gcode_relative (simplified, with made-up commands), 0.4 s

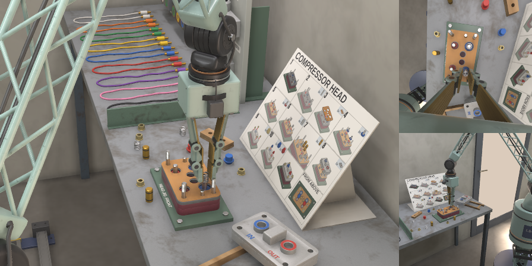R 57 -686 100, 0 0 -100, -65 -76 0, 18. Base. Camera -591 392 930, 45 -74 -50, -84 -54 3

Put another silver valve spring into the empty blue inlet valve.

G91 G1 X0.0 Y0.3 Z-10.0 A0.0 B0.0 C0.0 S16.2
